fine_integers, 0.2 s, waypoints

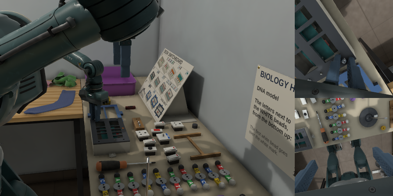R 349 -50 389, 0 0 -100, 0 -100 0, 110. L 307 363 64, 0 0 -100, -68 73 0, 15. Base. Camera 244 -726 562, 24 91 -35, 97 -24 4
34904,-5045,38867,-31408,16,2,11000,30711,36272,6413,-11453,29250,-31,1489,0,0,0

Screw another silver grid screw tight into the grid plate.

34899,-5045,38863,-31408,15,2,11000,30721,36259,6430,-18473,25412,-23,1488,21,12,-1
